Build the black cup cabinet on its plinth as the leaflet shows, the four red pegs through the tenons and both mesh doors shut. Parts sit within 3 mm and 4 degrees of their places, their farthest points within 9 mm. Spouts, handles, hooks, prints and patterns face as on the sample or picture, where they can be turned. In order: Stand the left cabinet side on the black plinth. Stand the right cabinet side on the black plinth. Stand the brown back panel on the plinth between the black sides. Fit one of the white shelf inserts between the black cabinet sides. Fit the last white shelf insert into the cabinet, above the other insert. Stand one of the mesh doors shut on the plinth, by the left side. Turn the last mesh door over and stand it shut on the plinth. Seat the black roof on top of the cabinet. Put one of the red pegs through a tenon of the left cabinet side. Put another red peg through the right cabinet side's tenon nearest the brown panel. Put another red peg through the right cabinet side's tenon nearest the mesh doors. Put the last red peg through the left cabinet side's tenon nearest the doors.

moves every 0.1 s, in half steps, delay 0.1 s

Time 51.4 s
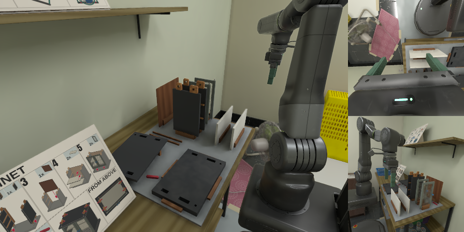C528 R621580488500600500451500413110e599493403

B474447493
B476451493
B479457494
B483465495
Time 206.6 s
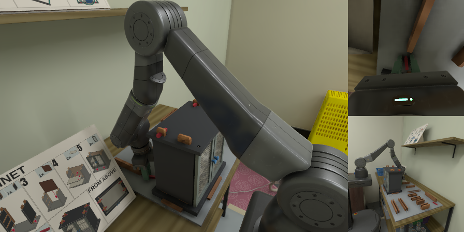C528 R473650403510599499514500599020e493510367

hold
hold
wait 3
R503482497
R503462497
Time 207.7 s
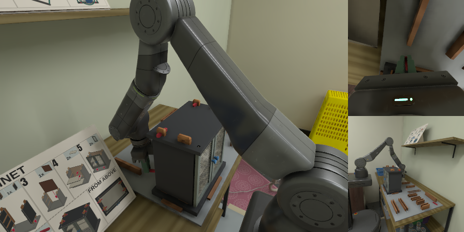C528 R473638403510599499513500599007e499501363

R495420535496476498500
R495412540499472497500
R498406537500470496500
R503404532499470497500
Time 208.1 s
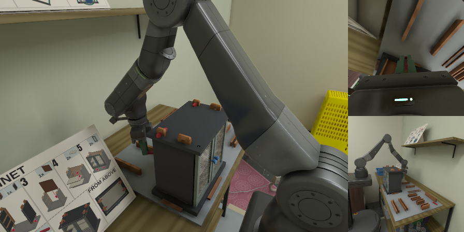C528 R472620411512599499494501600007e507494361

R514404526501470498500
R528406520501470498500
R537408511501470498500
R543410507501468498500
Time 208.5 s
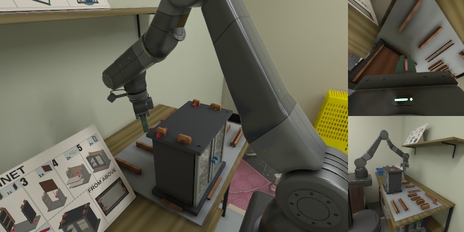C528 R476599416513599502470501596007e517485356

R551414504502468501500
R560420499502470501500
R572436492500470500500
R585456484500470500500
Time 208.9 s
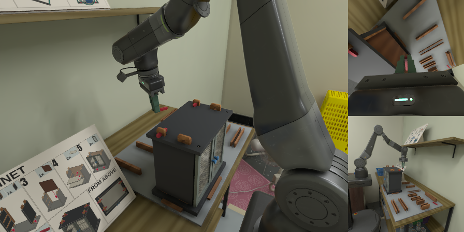C528 R488581417511599507448500586007e532475348

R592476478500472500500
R596490474499472502500
R597500472497472501500
R596504474498472499500
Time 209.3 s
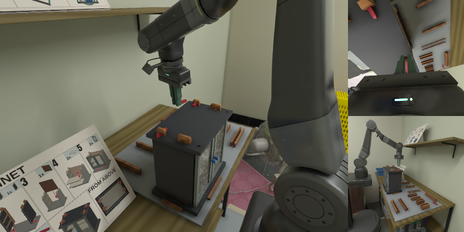C528 R506576413509599508432500574007e543470342

R592510477500470500500
R585516482499472502500
R560524490499480502500
R533530500500486500500
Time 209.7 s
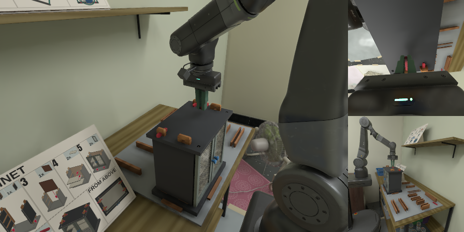C528 R528579408505599509417499555007e555467334

R514522502
hold
hold
hold
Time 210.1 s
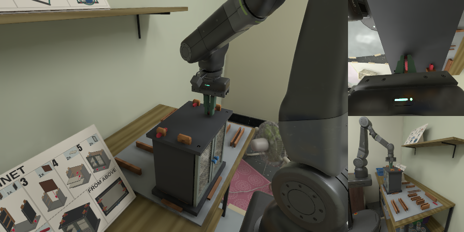C528 R531583408505599509414500552007e554467336

R505504509
R509508518
R513506524
R515500525
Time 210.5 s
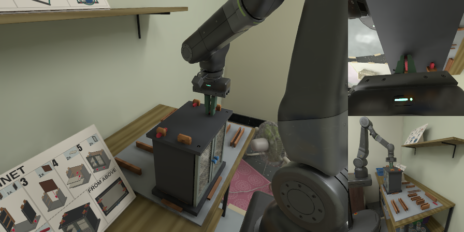C528 R533584412505599509414500552007e553468339

R517498525
R514498522
R509498513
R503500503
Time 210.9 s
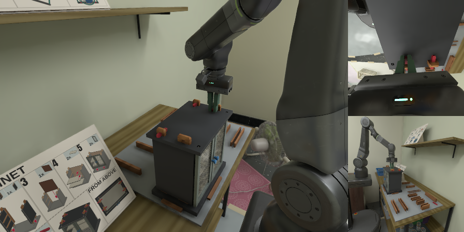C528 R536584417505599509414499552007e553468342

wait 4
R499498497500500500513
hold
hold
hold
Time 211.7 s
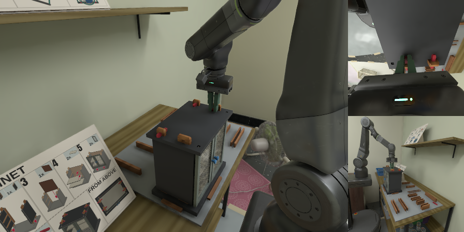C528 R536584417505599509414500552012e553468342

hold
hold
R501486498
R498464495
R499450493
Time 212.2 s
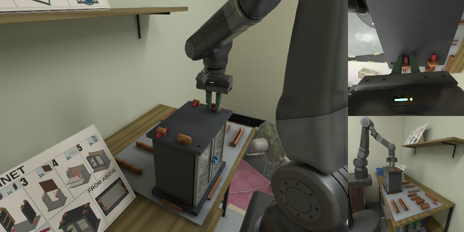C528 R535582417505599509414500552020e554468339

R500450496
R501464498
R500484500
hold
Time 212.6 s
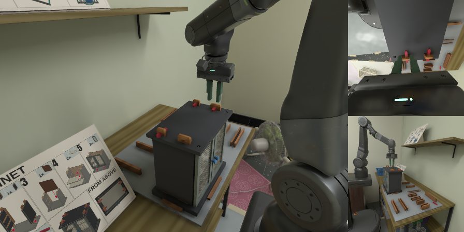C528 R535573416505599510414499552020e556467335

hold
hold
hold
R499500497
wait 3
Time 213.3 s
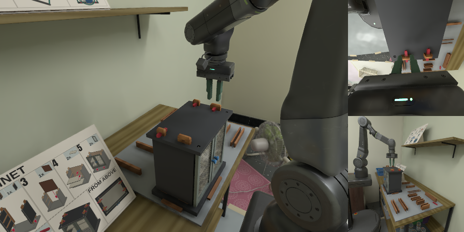C528 R535573416505599509414500552020e556467335

B500497500
B500489500
B500478500
B499467500
B499457500
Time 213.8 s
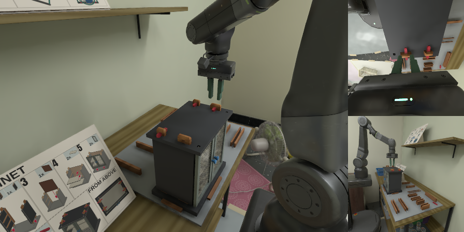C528 R538573421505599510414500552020e561467343

R503500503 B499449500
B499443501
B499438501
B499436500
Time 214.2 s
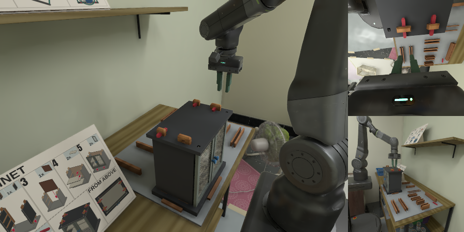C528 R551573441505599509414500552020e574467364

B499436500
B499438501
B499443501
B499449500
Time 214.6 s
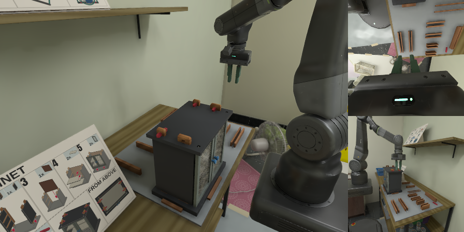C528 R564573463505599509414500552020e586467382

B499456500
B499466500
B500477500
B500488500
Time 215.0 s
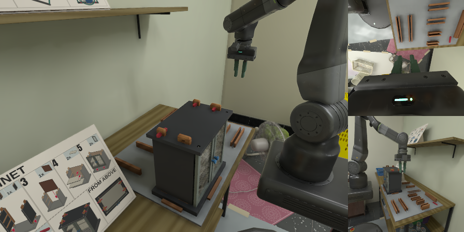C528 R576573481505599509414500552020e597467400

hold
hold
R501500498
hold
